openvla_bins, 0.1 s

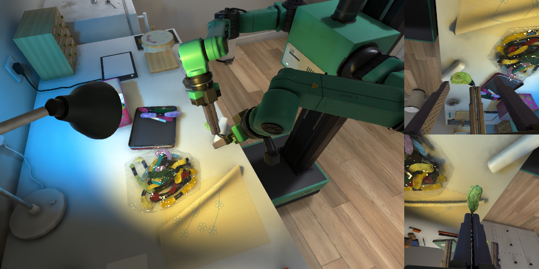R 41 -14 658, 28 86 42, 85 -43 32, 2. L 78 9 610, -26 21 94, -83 45 -33, 80. Camera 659, -2 -62 -78

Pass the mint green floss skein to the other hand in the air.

129 128 127 128 126 128 0 126 129 133 128 128 128 255
